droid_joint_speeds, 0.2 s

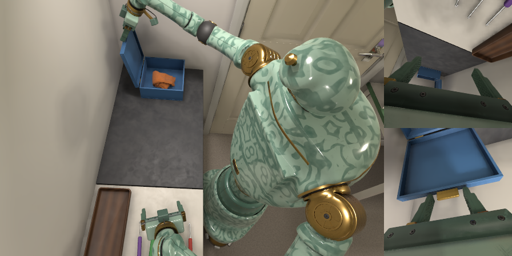R joints 36 64 6 81 96 -116 40, 482 -627 313, 44 -10 -89, 24 97 1, 62. L joints 41 36 -43 104 105 -88 -20, 445 88 157, 1 -67 -75, 100 0 1, 110. Torso joints 361. Base. Camera 449 251 1007, -18 -47 -87, -97 22 8

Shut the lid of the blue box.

[0.00, 0.00, 0.01, 0.00, 0.00, 0.00, 0.00, 0.60, 0.00, 0.00, 0.00, 0.01, 0.00, 0.00, 0.01, 0.00, 0.000, 0.000, 0.000, 0.00]
